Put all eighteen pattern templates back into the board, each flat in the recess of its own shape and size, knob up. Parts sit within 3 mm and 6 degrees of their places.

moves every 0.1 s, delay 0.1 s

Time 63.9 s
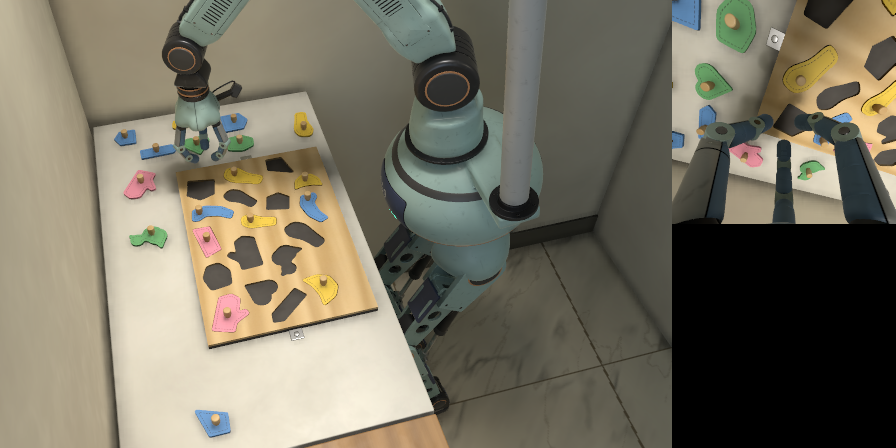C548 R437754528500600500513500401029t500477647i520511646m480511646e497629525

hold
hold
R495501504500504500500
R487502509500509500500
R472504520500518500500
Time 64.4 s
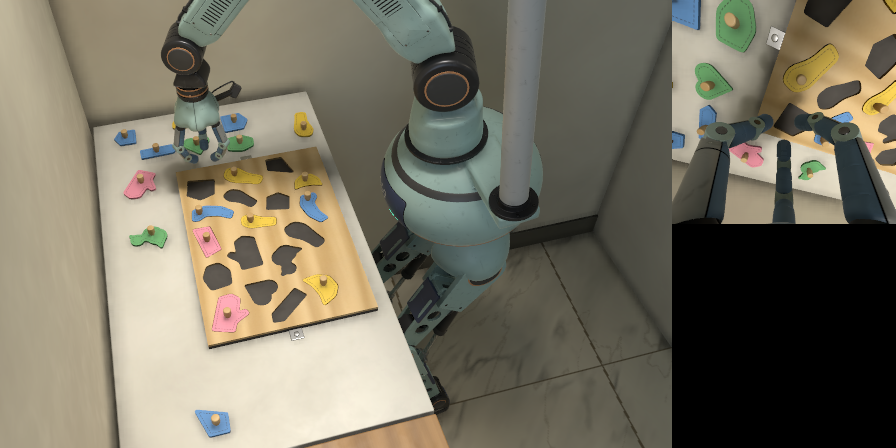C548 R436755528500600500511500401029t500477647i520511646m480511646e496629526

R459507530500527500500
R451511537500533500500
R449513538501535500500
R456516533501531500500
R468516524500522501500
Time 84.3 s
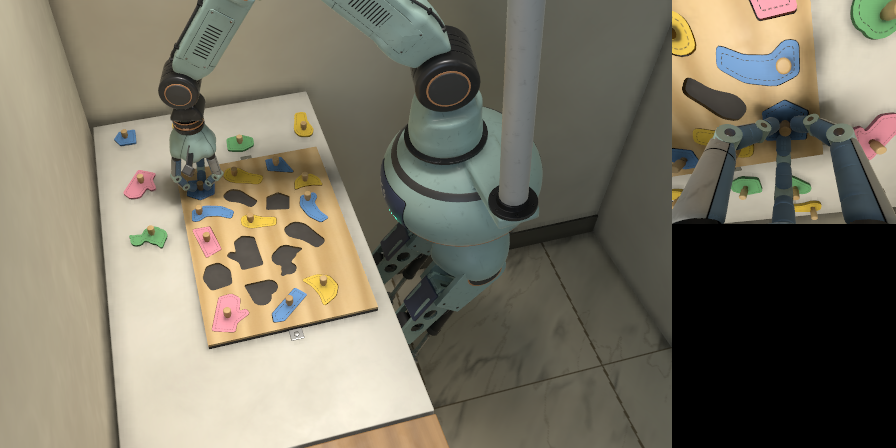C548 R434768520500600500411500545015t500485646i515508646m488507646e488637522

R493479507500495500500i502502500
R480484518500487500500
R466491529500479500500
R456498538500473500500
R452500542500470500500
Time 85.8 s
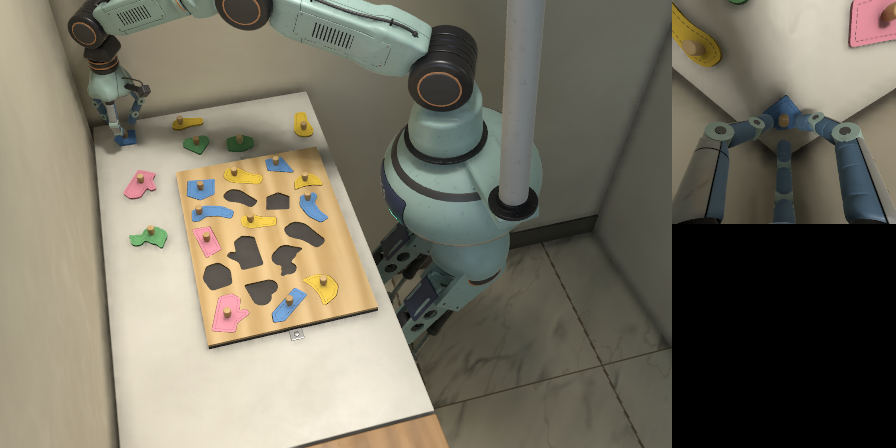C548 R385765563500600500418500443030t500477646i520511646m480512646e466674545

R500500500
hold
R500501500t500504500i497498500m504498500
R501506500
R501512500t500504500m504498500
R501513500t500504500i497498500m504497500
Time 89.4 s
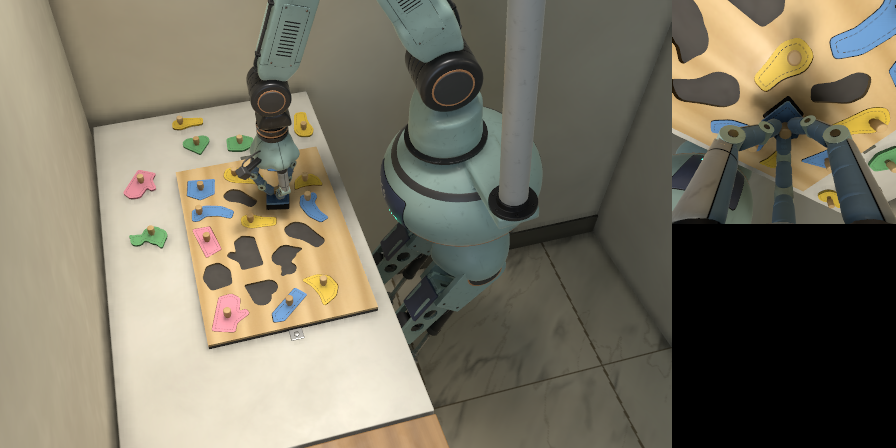C548 R474764511500600500460500592008t500489646i512507645m490505646e508622518

hold
hold
hold
R499501500
R499503501
R499506501500501500500
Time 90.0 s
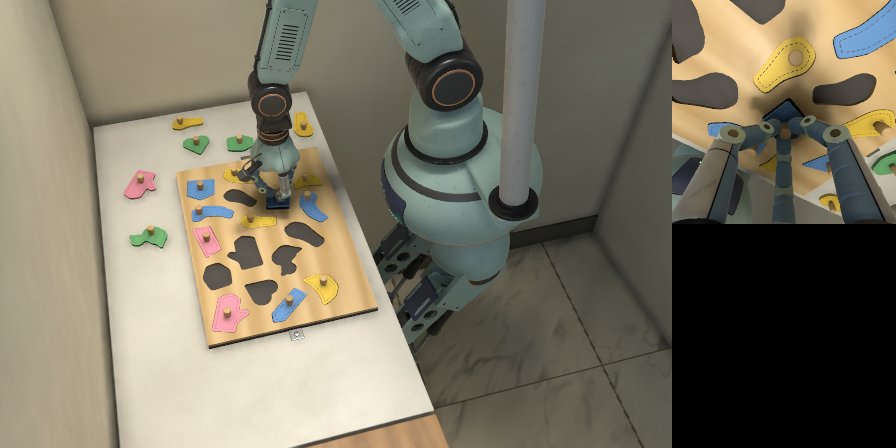C548 R474766511500600500460500592008t500489646i512507645m490505646e507623517

R499507500i488493493m512494493
R499505499
R500503500
hold
hold
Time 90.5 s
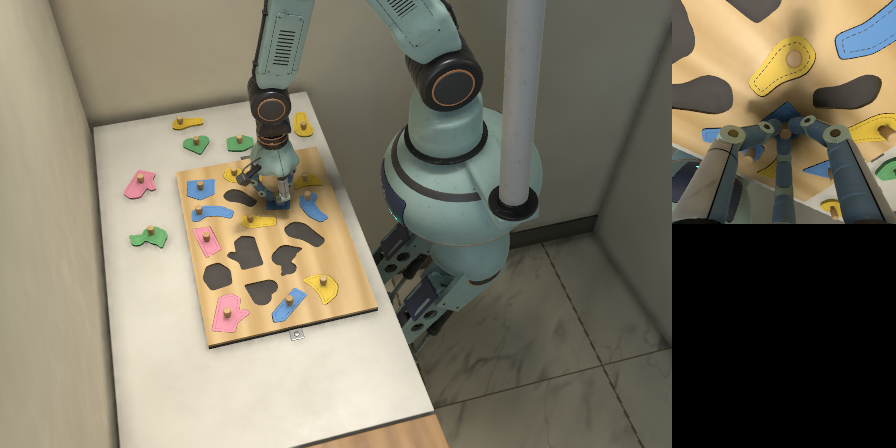C548 R474769511500600500461500592008t500489646i512507645m490506646e504625517

Rt500507496i490494494m510495495
Rt500506498i492495496m507496497
Rt500504498i494496497m506497497
Rt500502499i498499499m502499499
R500500500t500499500i501500500m499500500
Rt500497500i502501500m498501500
R500499500t500495500i504502500m496502500
R500494500t500491500i508505500m491505500
R500488500500499500500i506504500m493505500
R501482503500497500500i503502500m495503500
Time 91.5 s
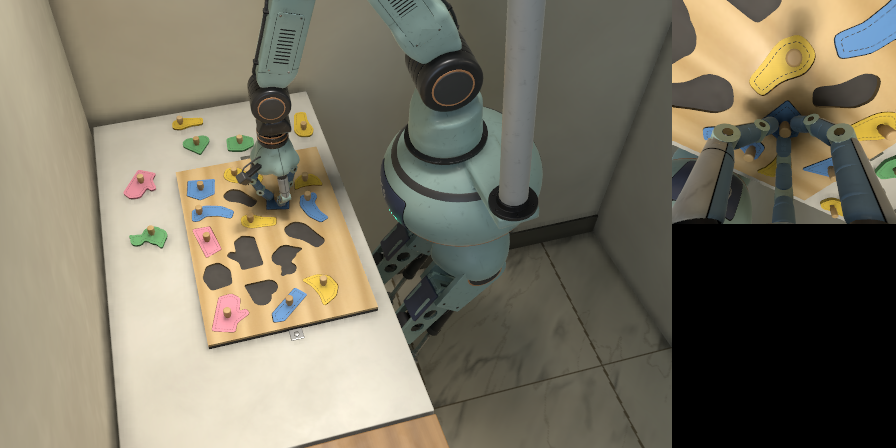C548 R474768511500600500461500592020t500482646i517509646m485508646e505624517

R501479509500494500500i500501500
R502484524500483500500i500500501
R504493540500470500500
R507498552500461500500
R509500558500458500500
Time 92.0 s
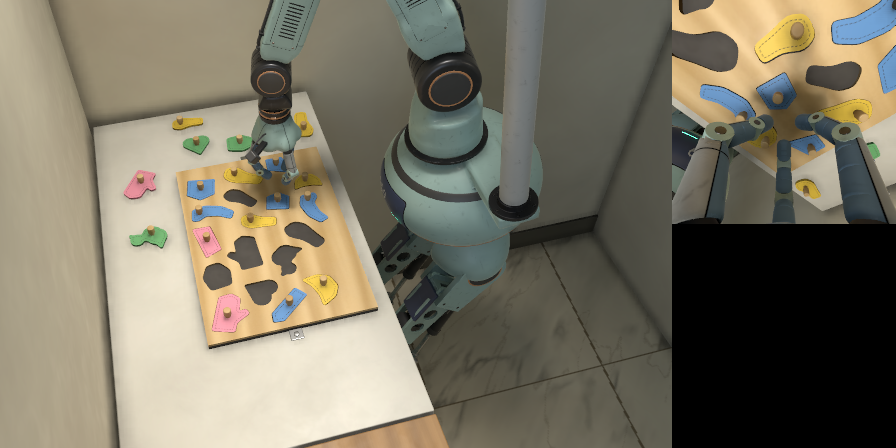C548 R475760521500600500438500578030t500478646i520512647m480511646e513619523

R511500561500455500500
R512501560501455500500
R513503560501455500500
R514505558501457500500
R513509550501463500500
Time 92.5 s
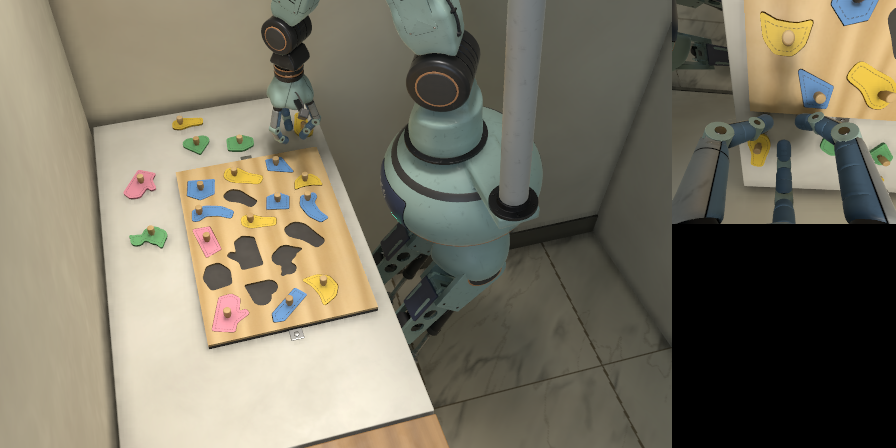C548 R481760553499600499400500509029t500478646i520511647m480511646e514618535

R510513538501471500500
R506512521501483500500
R503509508
R501505502
R500502500
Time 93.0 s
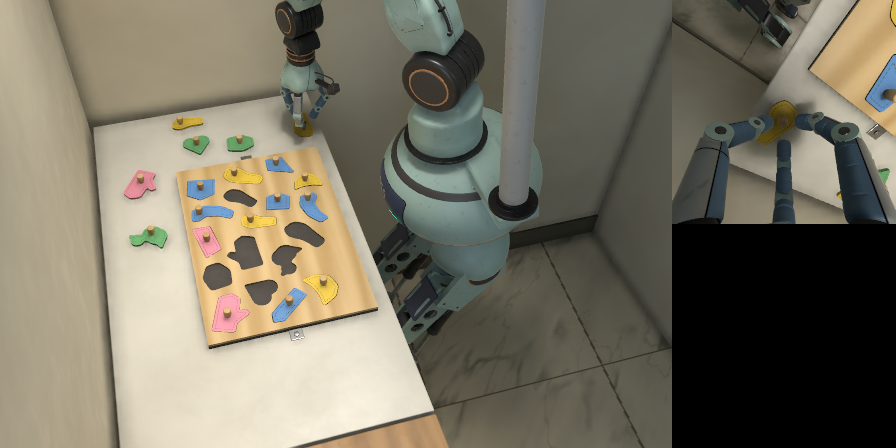C548 R485765570499600499406499466029t500478646i520511647m480511646e510622545

hold
hold
R500506501t500504501i495498500m504498501
R500511501
R500512501t500504500i495497500m504498500
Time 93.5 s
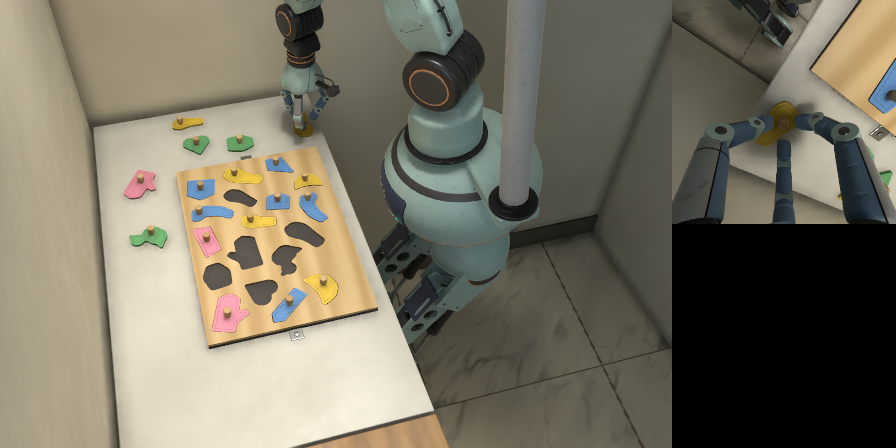C548 R486766570500600500406500466028t500478646i519511647m481511647e508623546

R500510501t500506500i495497500m506497500
R500506500t500506500i495497500m506497500
R500503500t500505500i495497500m505497500
Rt500506500i495497500m506496500
R500500500t500502499i497498498m504498498
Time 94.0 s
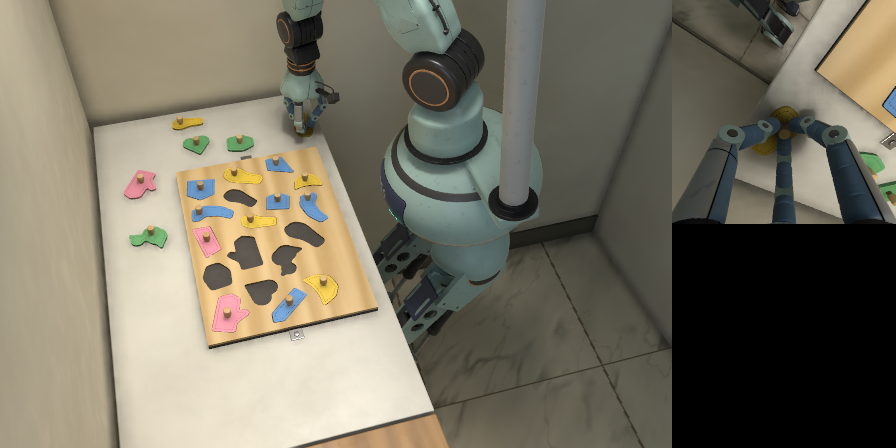C548 R486771570500600500406500466012t500487647i512507647m488507648e505626549

R500499500t500506497i492495495m509495495
R500497500t500510494i487492491m514492490
R500488500t500511494i485492491m515491490
R500480498500501500500i486493492
R497476491501507500500
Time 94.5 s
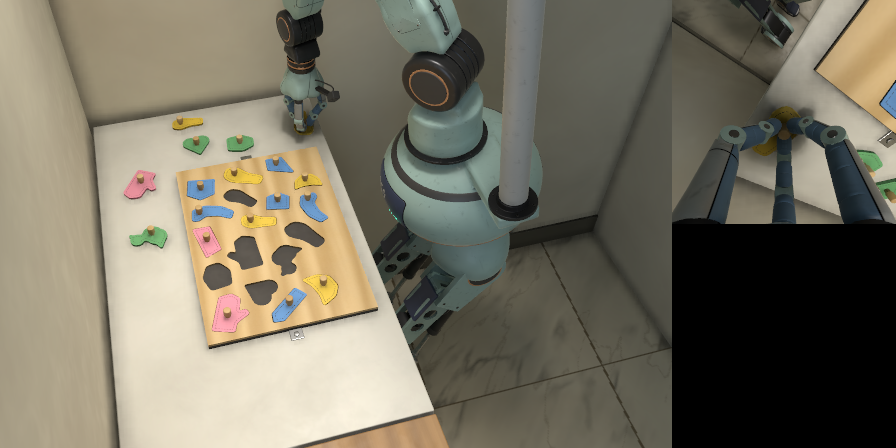C548 R485768570500600500406500466008t500488646i511506646m490506647e507624547

R493476482500516499500
R488482467500529499500
R485490454500540500500
R487497448500545500500
R489499445500549500500
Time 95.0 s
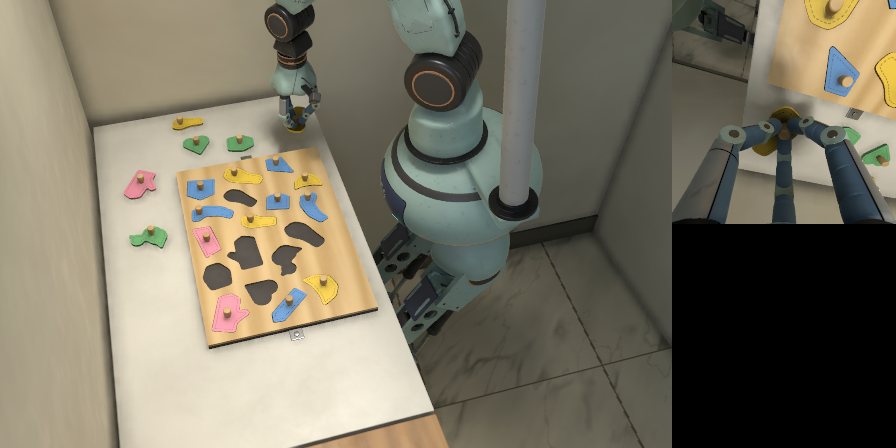C548 R481758557500600501400500506008t500488646i511506646m490506647e515618536

R492500444499549500500
R495500445499549501500
R498501445499549500500
R502501444499549500500
R506500443500549500500
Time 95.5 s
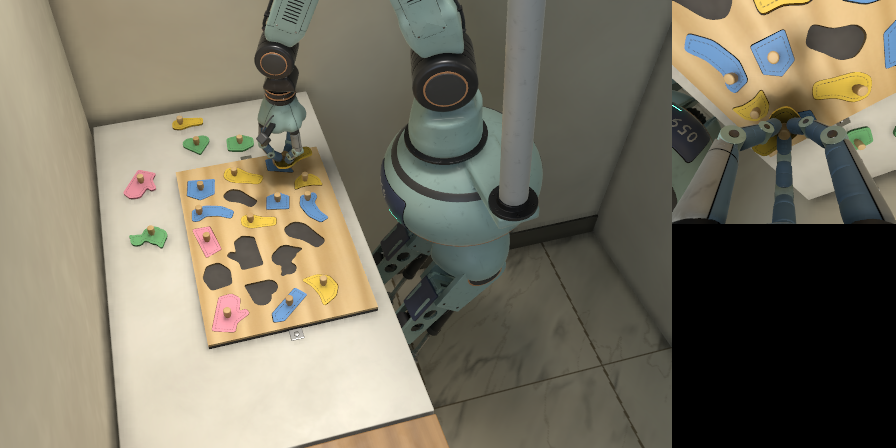C548 R477758527500600501442499582008t500488646i511506646m490506647e516617525

R509500444500548500500
R512503444499548501500
R513507450499544501500
R512513461499534500500
R508517475499522500500
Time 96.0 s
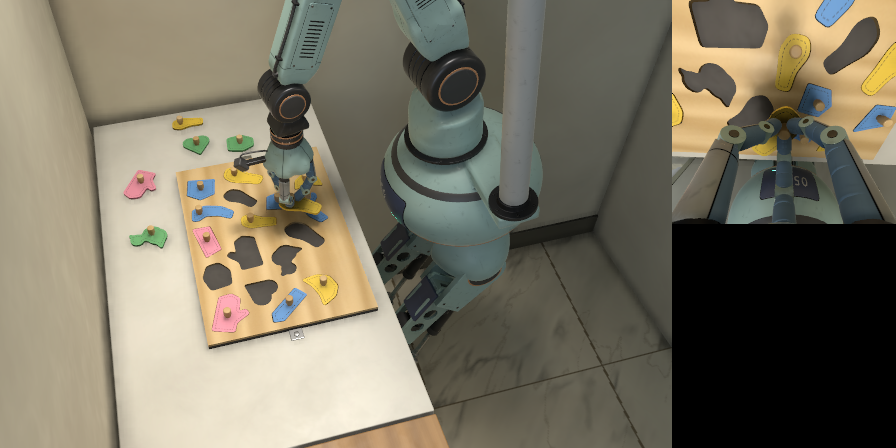C548 R482759498500600501526499597008t500488646i511506646m490506647e517618514

R504517487499511500500
R502512496499504500500
R501507500
hold
hold
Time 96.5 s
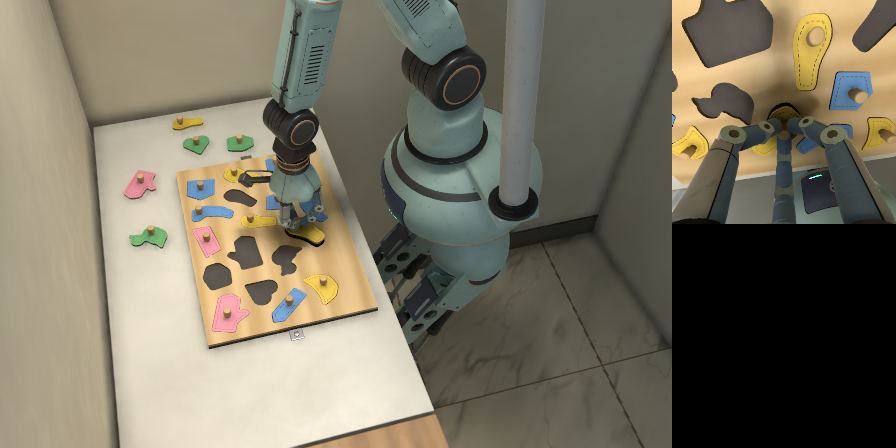C548 R485766491500600500546500589008t500488646i511506646m490506647e511622508

hold
R499501500
R499503499500501500500
R499505499
R500506500
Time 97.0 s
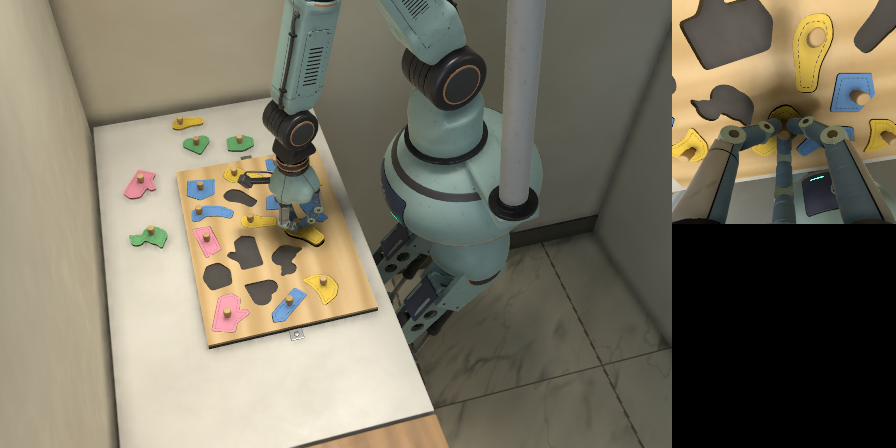C548 R484767490500600500546500589008t500488646i511506646m490506647e510623508

R500505500
R500504500
hold
hold
R500500500t500508496i489495494m510493494
Rt500503499i496498498m504498498
